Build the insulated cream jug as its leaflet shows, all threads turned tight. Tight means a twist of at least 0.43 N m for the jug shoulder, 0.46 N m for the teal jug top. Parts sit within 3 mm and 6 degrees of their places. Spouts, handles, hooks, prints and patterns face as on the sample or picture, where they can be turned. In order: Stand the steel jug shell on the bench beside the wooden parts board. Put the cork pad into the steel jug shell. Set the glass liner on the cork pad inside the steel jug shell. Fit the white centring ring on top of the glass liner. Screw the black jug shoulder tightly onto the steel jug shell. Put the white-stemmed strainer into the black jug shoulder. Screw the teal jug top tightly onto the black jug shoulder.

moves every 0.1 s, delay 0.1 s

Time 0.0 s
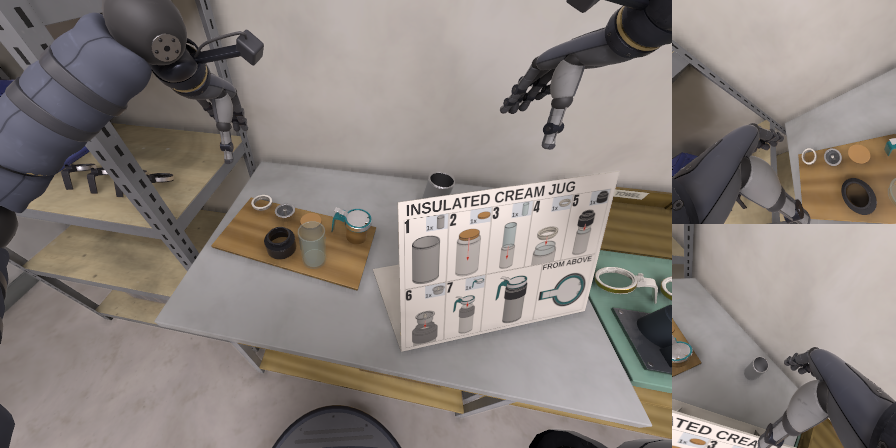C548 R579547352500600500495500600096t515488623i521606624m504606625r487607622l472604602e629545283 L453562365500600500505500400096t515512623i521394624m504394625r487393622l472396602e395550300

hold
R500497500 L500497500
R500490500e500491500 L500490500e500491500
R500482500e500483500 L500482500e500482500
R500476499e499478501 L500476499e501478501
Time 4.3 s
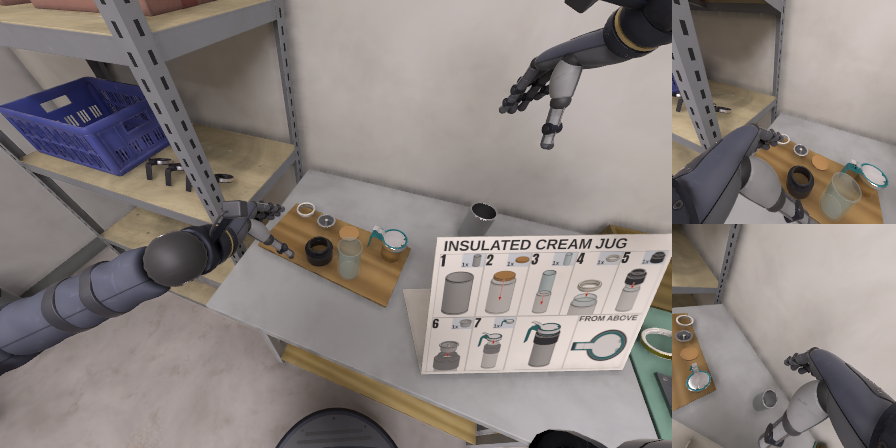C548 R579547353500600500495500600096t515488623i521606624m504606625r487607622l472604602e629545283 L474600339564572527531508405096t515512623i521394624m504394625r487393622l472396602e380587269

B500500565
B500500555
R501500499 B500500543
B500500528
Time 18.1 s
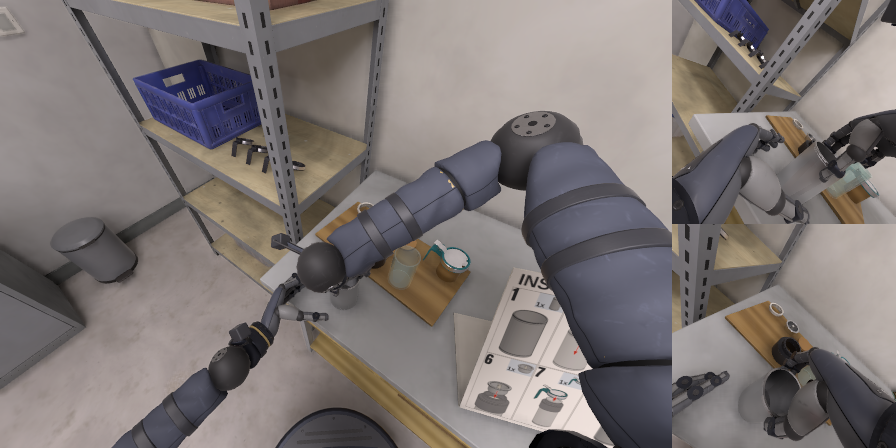C548 R507627328500600500552500585066t515505624i524587626m506586625r490543556l478542551e563542323 L491637322593519530531500405096t515509624i521397625m504397625r488396622l472398603e404621223

R500500500t500497500i500504499m500504500
Rt500494500i500506500m500508500r500499502l500499501
Rm500506500r500496503l501498505
Rt500497500r500499505l500499503
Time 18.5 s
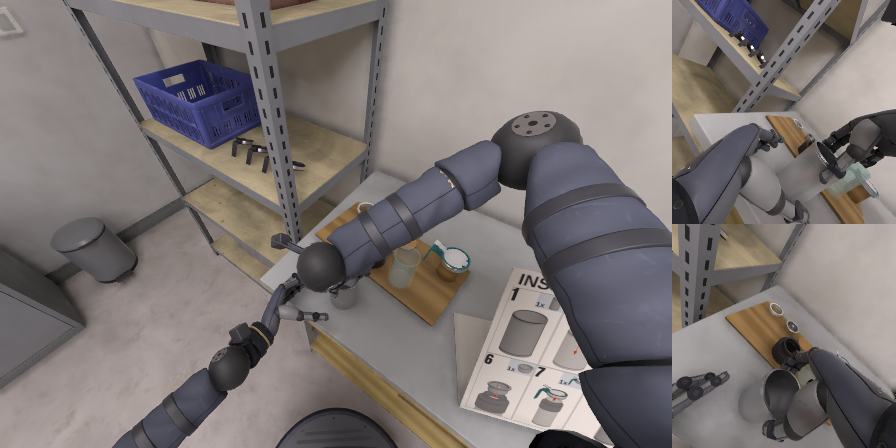C548 R507627328500600500552500585077t515501624i524592625m506592625r490542557l478541552e563542323 L491637322593519530531500405096t515509624i521397625m504397625r488396622l472398603e404621223

Rr500499503l501498505
Rr500501505l501499504
R500495500
R500486500500499500500r500501503l500500502
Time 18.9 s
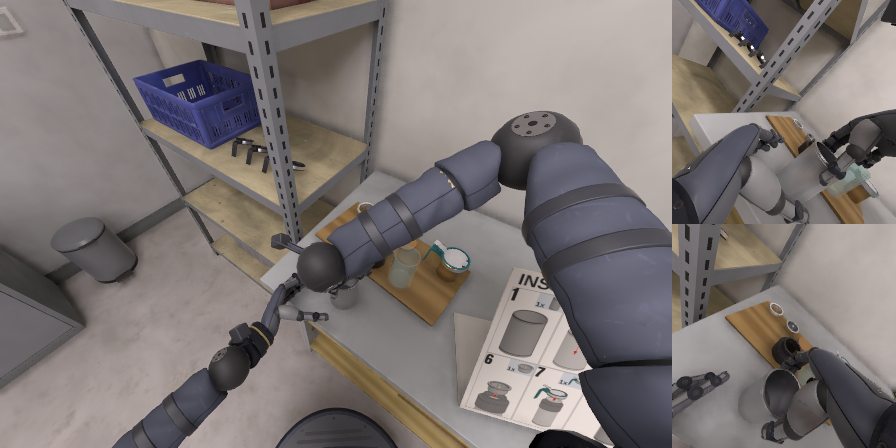C548 R507627328500600500552500585080t515499624i524594626m506594625r490541563l479539558e563542323 L491637322593519530531500405096t515509624i521397625m504397625r488396622l472398603e404621223

R505479503500498500500r500500502
R512475510500496500500l500500501
R522479520500494500500
R533487529500492500500r500499501
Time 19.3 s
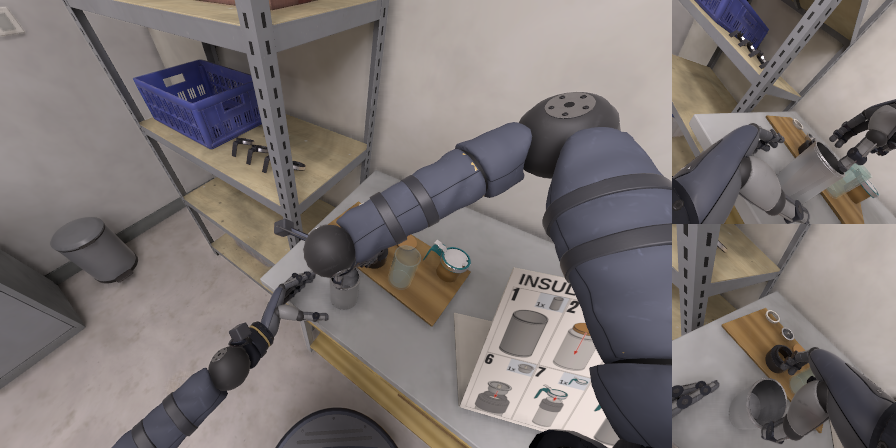C548 R511618331500600500548500587080t515499624i524594626m506594625r490541565l478539559e568536322 L491637322593519530531500405096t515509624i521397625m504397625r488396622l472398603e404621223

R540494535500490500500
R542496537500489500500
R542496537500490500500
R541496537500490500500
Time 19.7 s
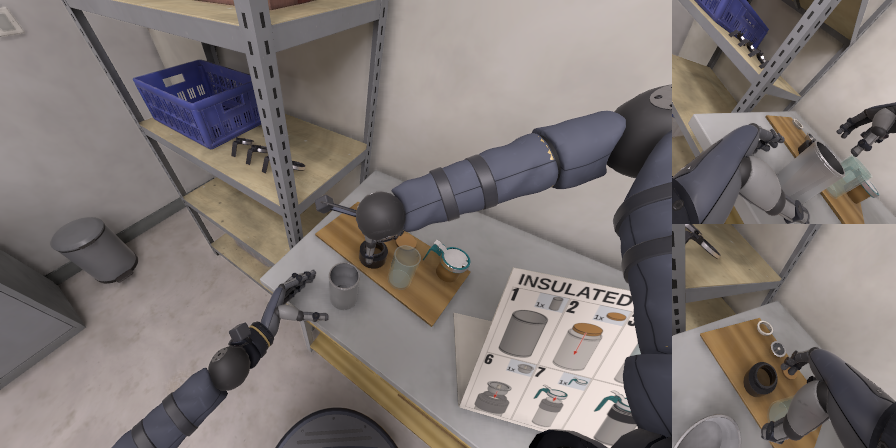C548 R525615344500600499537500593080t515499624i524594626m506594625r490540566l479539559e588532315 L490637322593519530531500405096t515509624i521397625m504397625r488396622l472398603e404621223

R539499535501490500500
R537502533501490500500
R533508529500490500500
R528515525500490500500e522518488
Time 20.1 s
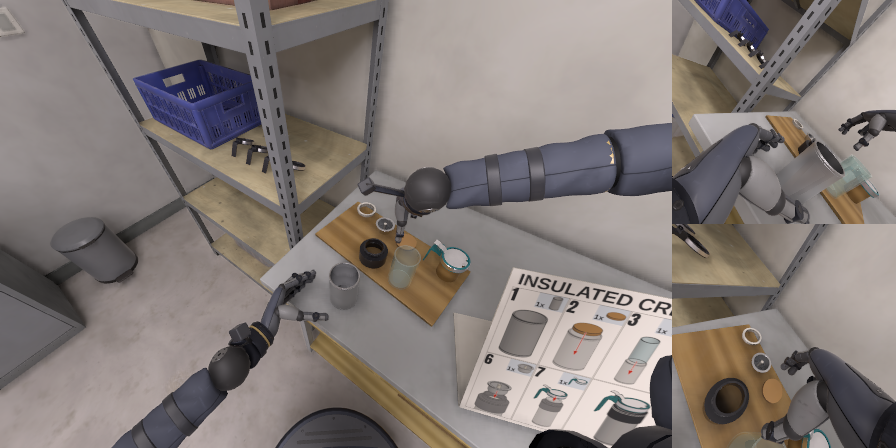C548 R543615361500600500521500598080t515499624i524594626m506594625r490540566l479539559e604533307 L490637322593519530531500405096t515509624i521397625m504397625r488396622l472398603e404621223

R523523521501489500500
R518529516501489500500
R513534511500490500500
R508539507500491500500e502526501
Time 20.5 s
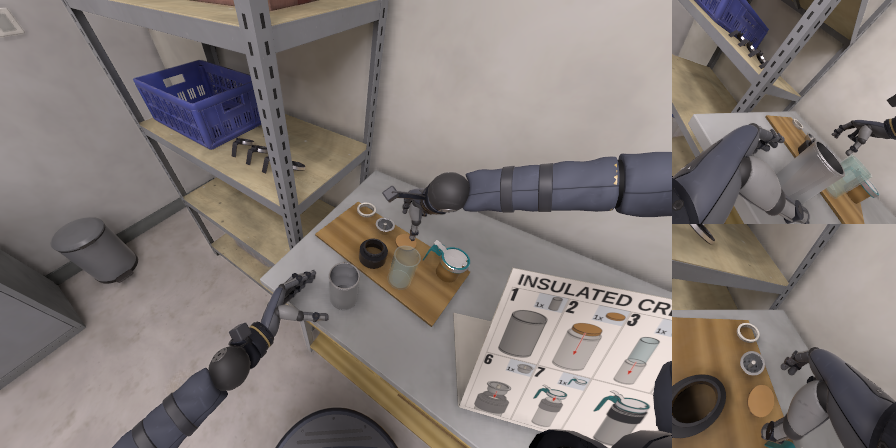C548 R552626369500600500505500600080t515499624i524594626m506594625r490540566l479539559e611540303 L490637322593519530531500405096t515509624i521397625m504397625r488396622l472398603e404621223

R504535504501493500500e503529500
R501526501501495500500
R500515500500497501500
R499507499
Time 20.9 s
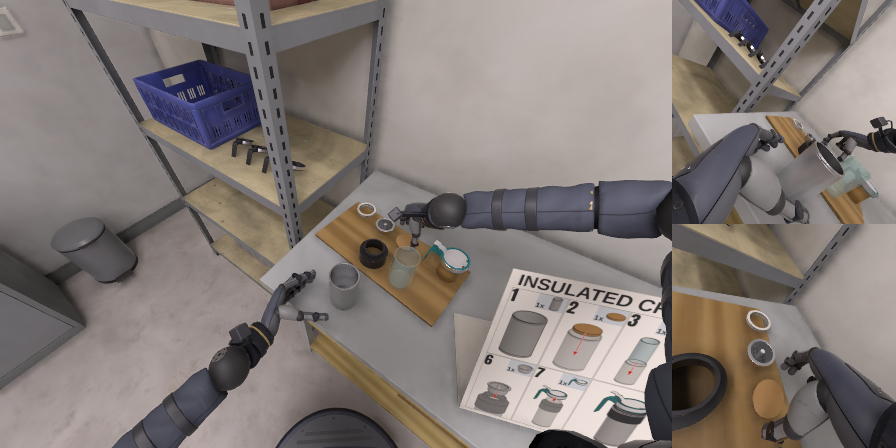C548 R554639370500600500495500600080t515499624i524594626m506594625r490540566l479539559e612550303 L490637322593519530531500405096t515509624i521397625m504397625r488396622l472398603e404621223

hold
R500500500
hold
hold
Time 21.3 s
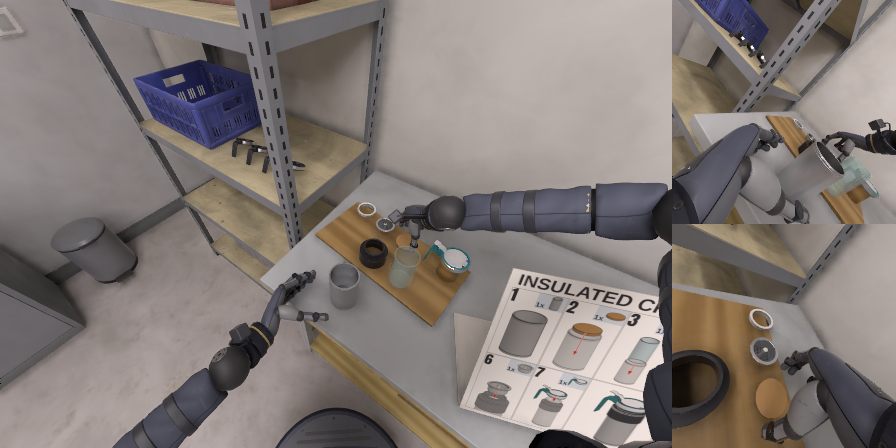C548 R554640370500600500495500600080t515499624i524594626m506594625r490540566l479539559e612551304 L491637322593519530531500405096t515509624i521397625m504397625r488396622l472398603e404621223

hold
R500506499 L506501502
R500512499 L512502504
R500513500 L517503506
R500510501 L520504507
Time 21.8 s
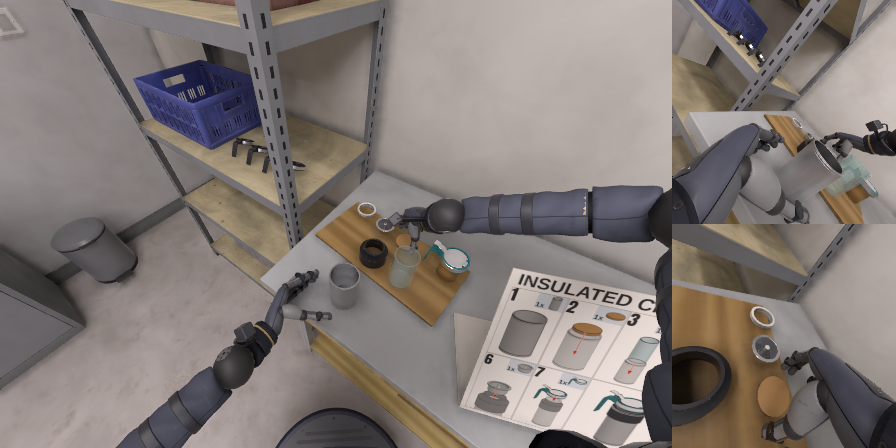C548 R554643370500600500495500600080t515499624i524594626m506594625r490540566l479539559e611553304 L493638323593519530531500405096t515509624i521397625m504397625r488396622l472398603e406622224

R500508500 L522503508e514509513
R500506500 L521503507e514509513
L517502506e512507510
L513502504e510505506
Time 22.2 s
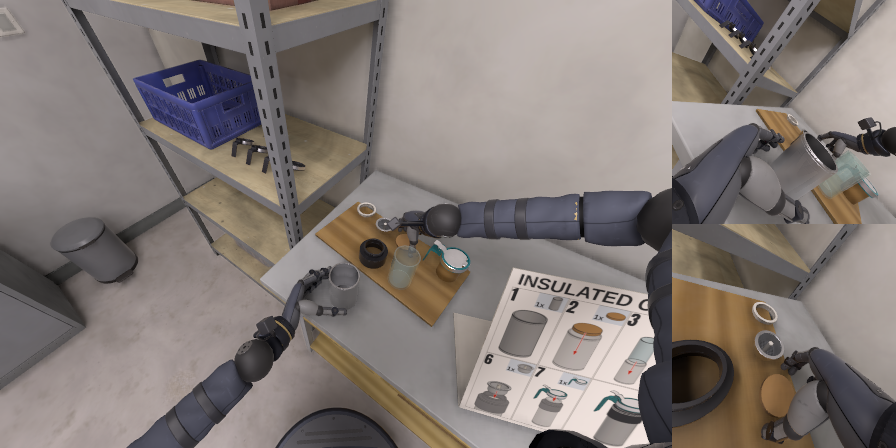C548 R554646370500600500495500600080t515499624i524594626m506594625r490540566l479539559e610555304 L501639326593519530531500405096t515509624i521397625m504397625r488396622l472398603e412626229

L507501503e505502503
Le501500501
hold
Rm500501501
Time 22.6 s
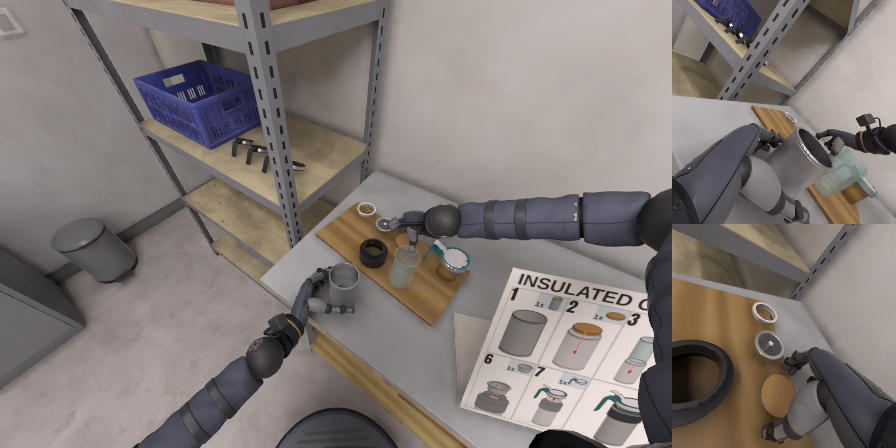C548 R554646371500600500495500600080t515499624i524594626m506593625r490540566l479539559e610555305 L505639327593519530531500405096t515509624i521397625m504397625r488396622l472398603e415627231

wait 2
R500502499t500508500i500492500m500491500 Lt500489501i500508500m500508500r500508500l500504502
R500501499t500512500i500489500m500488500 Lt500485501i500511500m500512500r500512500l500507503
Rt500511500i500489500 Lt500487500i500511500m500512500r500512500
Rt500501500i500501500m500498500 Lt500489500i500511500m500512500r500512500l501506503
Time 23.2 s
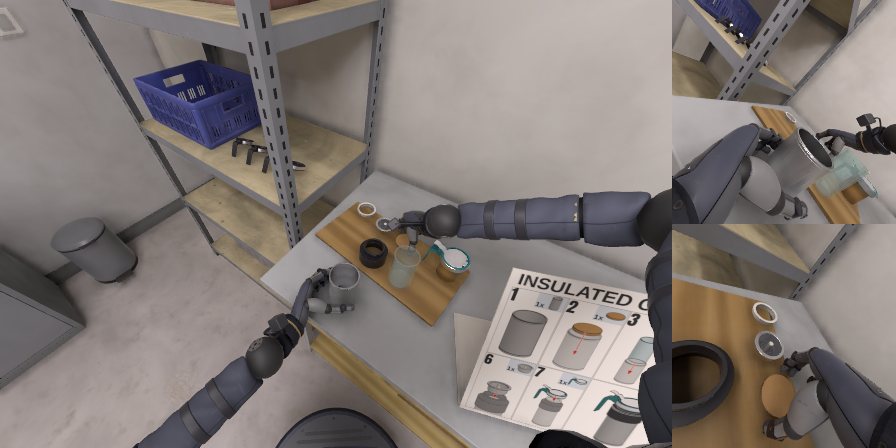C548 R554646370500600500495500600067t515506625i524587626m506588625r490540566l479539559e611555304 L505640327593519530531500405080t515500625i521405626m504404625r488404622l472401605e415627231

Rt500503500i500499500m500498500r500500499l500500499 Lt500498500i500502500m500501500r500507500l501508503
Ri499498500r500500497l500500498 Lt500496500i500501500m500501500r500505500l500509503
R500499500l500500497 Lt500495500i500501500r500499500l500507501
R500496500t500502500m500498500r500500497 Lr500501500
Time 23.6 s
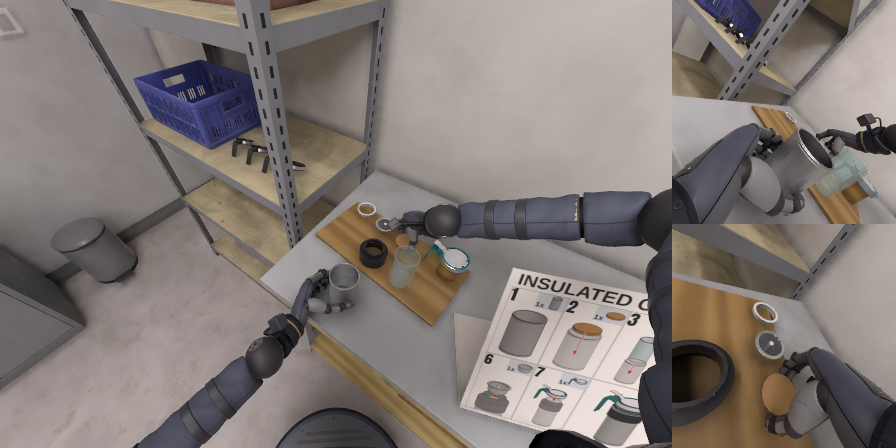C548 R554646370500600500495500600058t515510625i524584626m506584625r490540565l478539559e611555304 L505640327593519530531500405068t515494624i521411626m504411625r488413622l473411609e415627231

R500490500t500503500i500498500m500498500r500501498 Lr500501500
R500484500 Lr500501500
R498472498
R496463496l501501499
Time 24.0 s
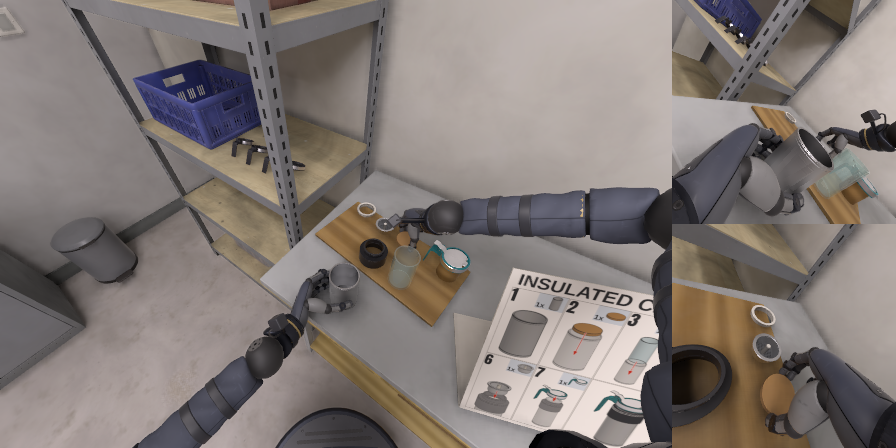C548 R554642370500600500495500600057t515511625i524583626m506583625r490541562l478539556e611552304 L505640327593519530531500405067t515493624i521412626m504411625r488413622l473414609e415627231

R491460493
R487463489e501478497
R482468485
R478473481
